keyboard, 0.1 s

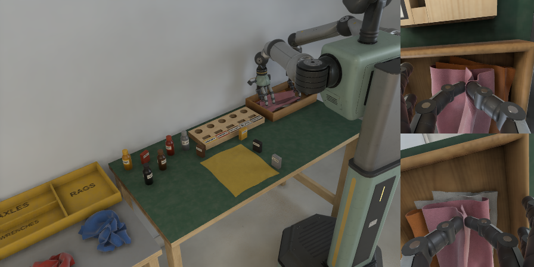R 501 1012 1879, 5 99 -11, 43 -12 -90, 0, tips 0 -14 144, 23 78 145, 0 3 145, -23 78 145. L 299 1011 1796, 4 99 -10, -43 11 90, 0, tips 0 9 146, 23 -77 145, 0 -8 148, -23 -78 145. Base. Camera 1083, -3 57 82, 100 6 0

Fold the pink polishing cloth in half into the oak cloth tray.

R> a3 r6 w7 i1 q1 j1 L> a1 r5 w3 i1 q1 j1
